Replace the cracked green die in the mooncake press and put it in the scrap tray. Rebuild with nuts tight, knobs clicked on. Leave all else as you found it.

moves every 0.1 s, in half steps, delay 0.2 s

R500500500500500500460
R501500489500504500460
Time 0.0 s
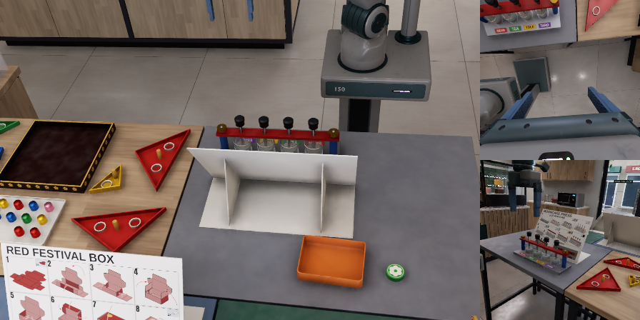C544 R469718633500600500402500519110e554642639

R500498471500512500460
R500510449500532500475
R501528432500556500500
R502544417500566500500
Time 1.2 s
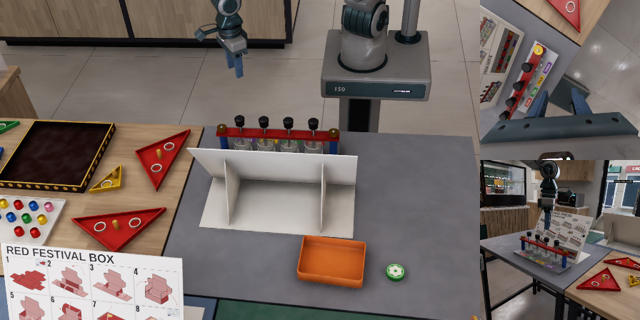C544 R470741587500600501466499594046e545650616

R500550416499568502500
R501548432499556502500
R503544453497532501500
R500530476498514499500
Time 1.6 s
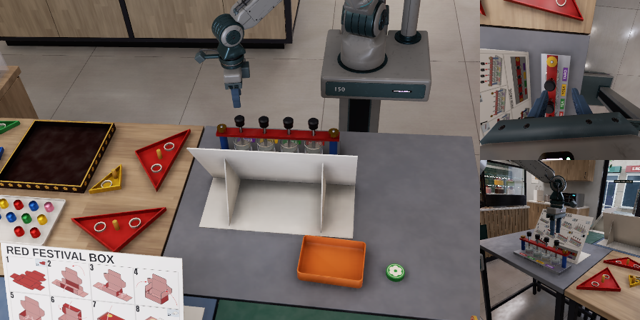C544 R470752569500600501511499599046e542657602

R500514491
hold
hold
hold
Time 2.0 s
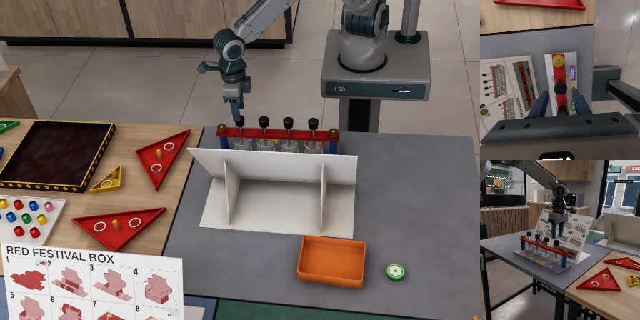C544 R470756566500600500517500599046e541660599

hold
R499520502
R500542504
R501546503
R500536500
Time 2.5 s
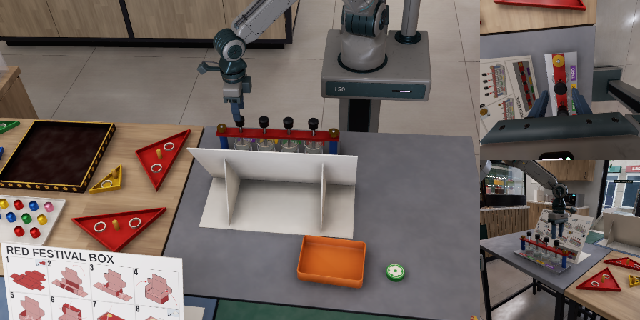C544 R470759566500600500517500599046e540661598

R500520500
hold
hold
hold
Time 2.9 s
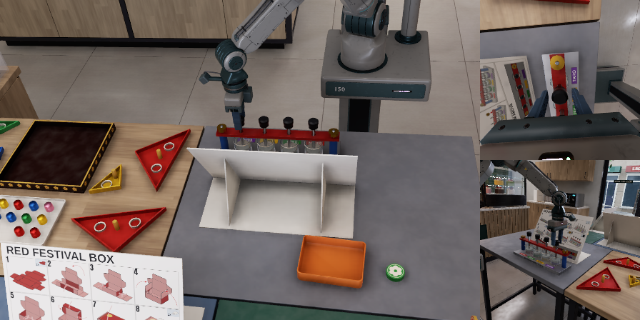C544 R470766566500600500517500599046e539662596

R500500500500502500460
R500500500500502500460
R502500501500500500460
R500500500500500500490
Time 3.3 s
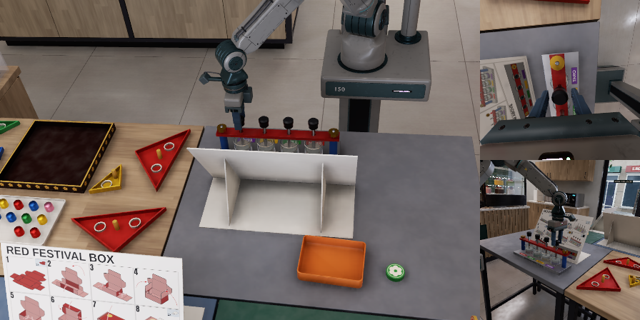C544 R470766566500600500518500598028e539662596

R500500500500500500490
R500500500500500500490
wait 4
R500476500
R500452500
R500446500
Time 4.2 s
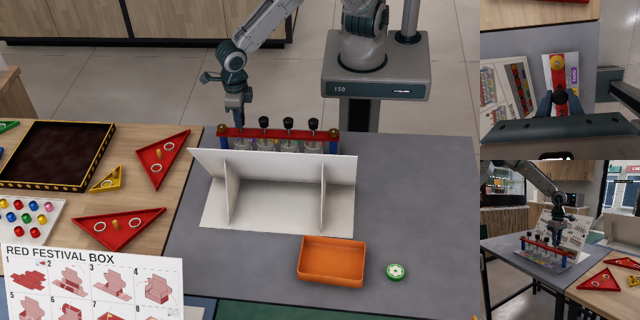C544 R470765566501600500518500598028e539662597

R500458500
R498468499
R500472500
R502474501
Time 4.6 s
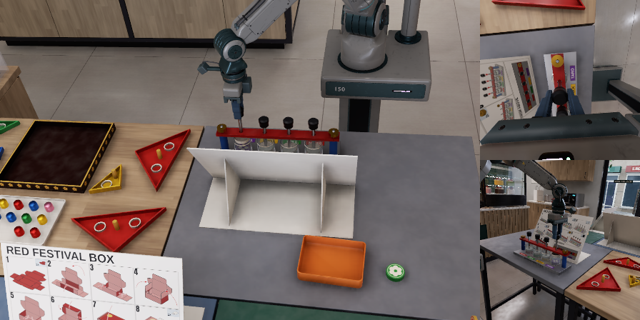C544 R470755566500600500518500598028e542659600

R498474504
R486494515
R473518534
R460544552
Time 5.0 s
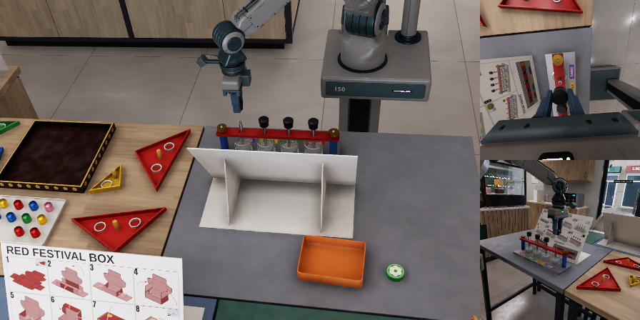C544 R470750567500600500517500598028e542658601

R451562561
R447572564
R448576562
R454582560
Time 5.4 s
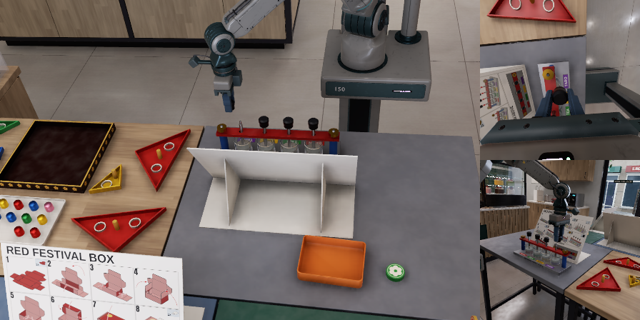C544 R461760578501600500518500598028e533662601

R459588554
R468596540
R478598527
R489586515
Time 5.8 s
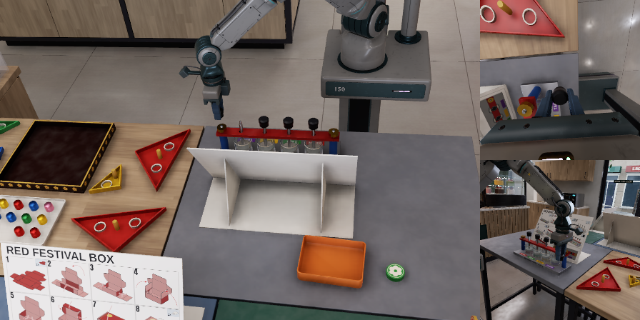C544 R451779590501600500518500598028e520671600

R497568507
R499546502
R500528500
R500512500
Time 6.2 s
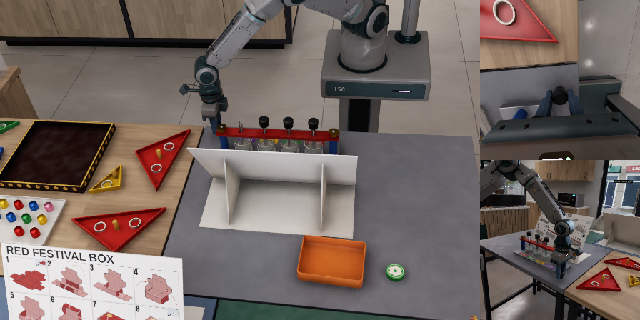C544 R449796593501600500518500598028e513679599

hold
hold
R500500500
hold
hold
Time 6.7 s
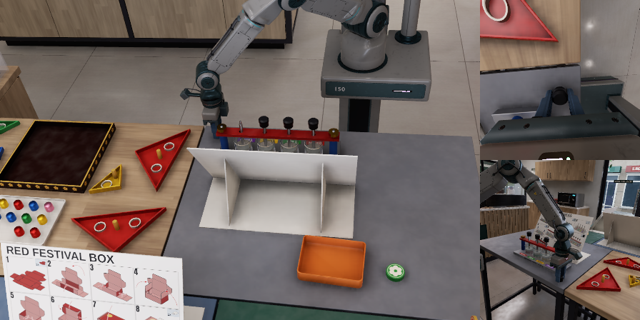C544 R448798593500600500518500598028e512680599

hold
R500500500500500500518
hold
hold
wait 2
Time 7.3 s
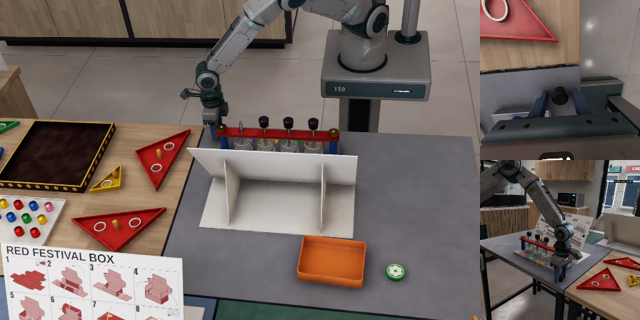C544 R448798593500600500518500598046e512680599

hold
R500478500
R503452499
R506424496
R511408492
R519402483
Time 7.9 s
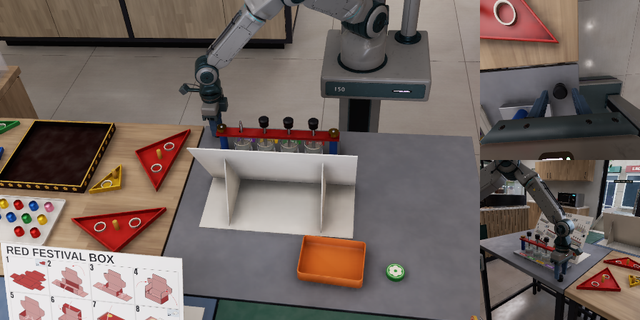C544 R449789592500600500518500598046e516674600

R531406477
R545416466
R556426458500500500500
R566438450
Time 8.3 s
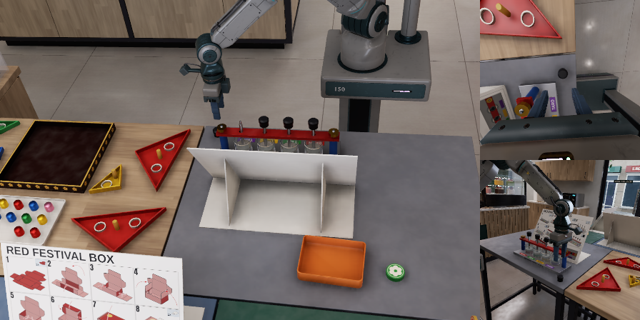C544 R455769588500600500518500598046e528664603

R571448445
R574460442
R577468441
R579474440
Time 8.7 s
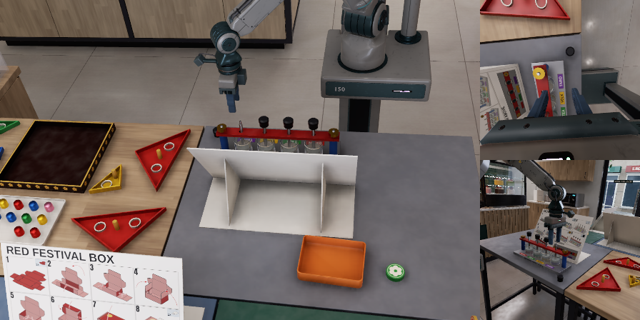C544 R470757576500600500518500598046e542656604

R576484443
R556502456
R535518473
R517516488
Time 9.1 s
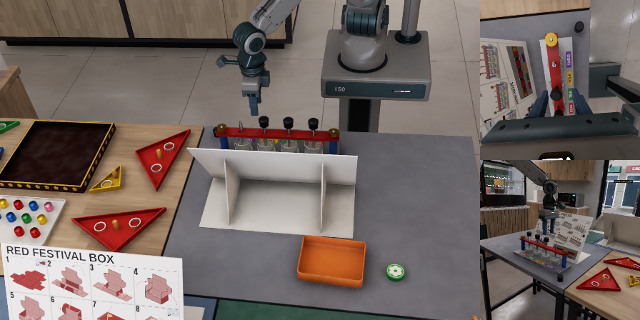C544 R486754565500600500518500598046e551653604

hold
R500500500
hold
hold
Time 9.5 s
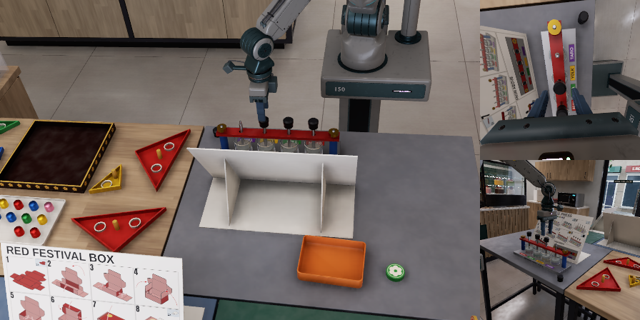C544 R488756563500600500518500598046e552653603

hold
R500522500
R498544499
R498548499
R499536502
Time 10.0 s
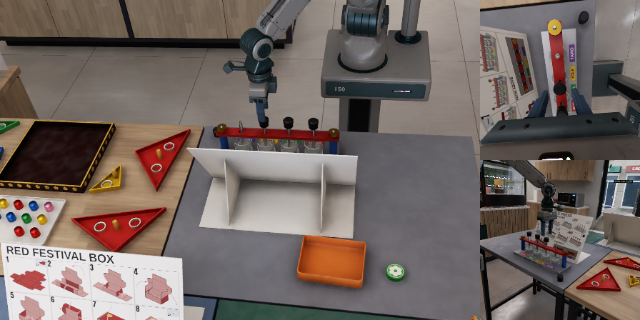C544 R488759563500600500518500598046e550655601

R501520503
hold
hold
hold
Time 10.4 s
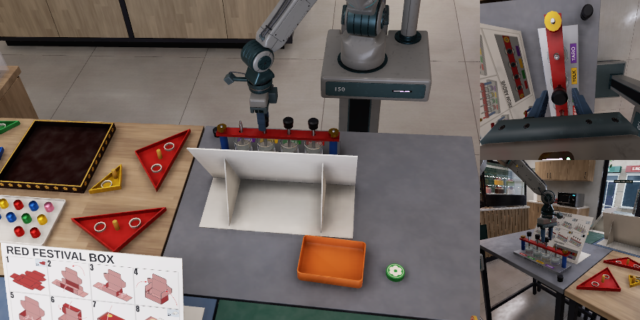C544 R487766563500600500518500598046e549656599

R500500500500500500460
R500500500500500500460
R500500500500500500471
hold
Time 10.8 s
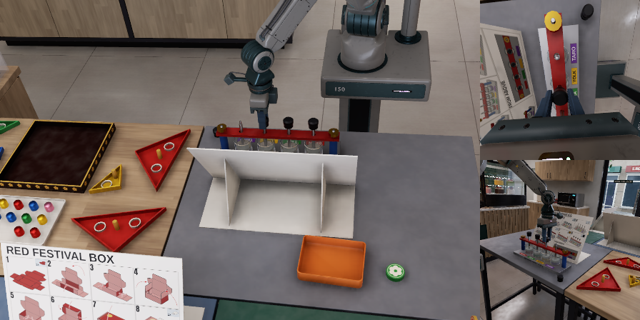C544 R487766563500600500518500598028e549656599

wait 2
R500476500
R500454500
R500448500
R500458500
R498468499
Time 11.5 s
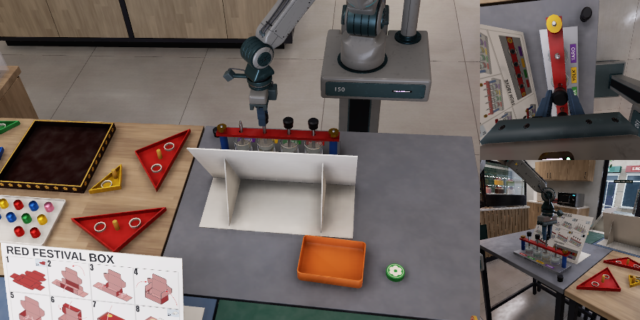C544 R487760563500600500517500598028e551654602

R500474500
R500474500
R504470500
R527474500
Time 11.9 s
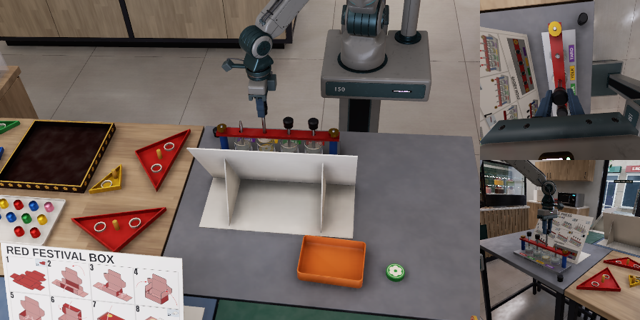C544 R487753563500600500518500598028e552652605

R552478498
R581488497
R597500496
R604512496
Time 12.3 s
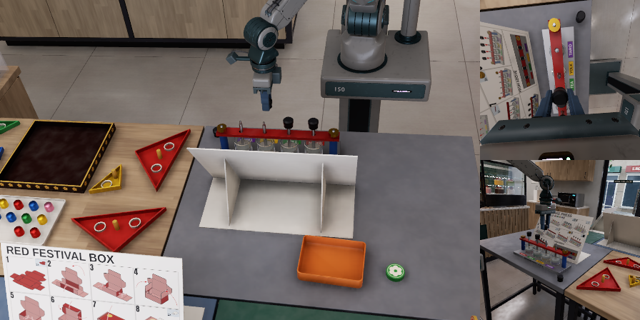C544 R495748563500600500518500598028e558648611

R606516497
R606520497
R606522495
R604526496
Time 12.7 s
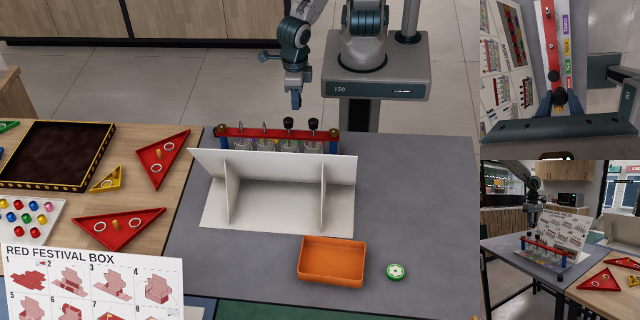C544 R517750562500600500517500598028e566645619

R604530496
R599538496
R597546497
R589558498
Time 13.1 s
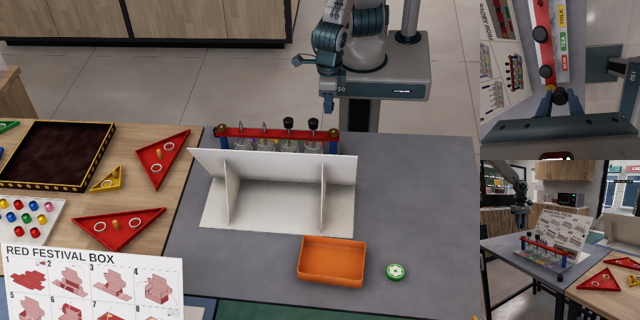C544 R540757561500600500517500598028e571643622

R580568499500500500500
R568578497
R556588498
R538596498
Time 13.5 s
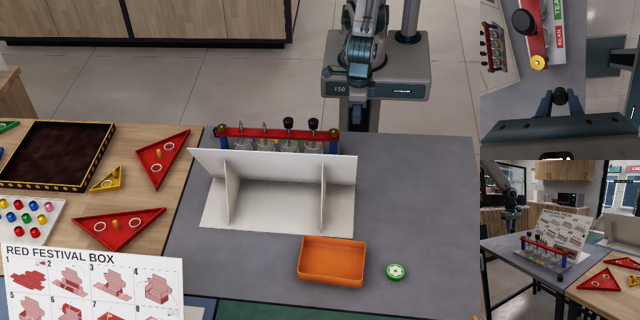C544 R558770561500600500517500598028e576646613

R524598500
R511582501
R504564502
R501542503
